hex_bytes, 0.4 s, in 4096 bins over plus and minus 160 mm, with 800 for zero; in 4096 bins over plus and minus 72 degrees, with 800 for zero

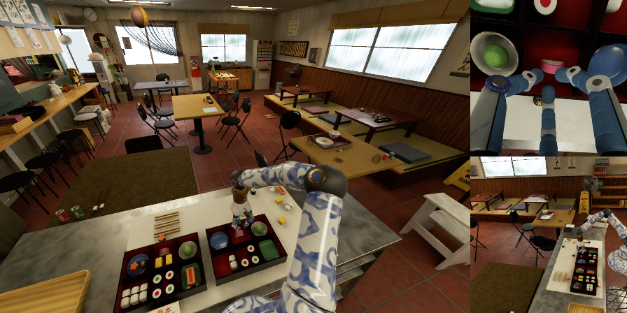R 27 704 507, 4 99 -10, -99 5 11, 18, tips 0 -16 146, 15 9 147, -15 8 147. Base. Camera 1598, 0 55 84, 100 0 0

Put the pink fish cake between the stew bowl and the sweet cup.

81A79F75C885890C0DEF180081A7FE7D77E27F08277E97F0800800800
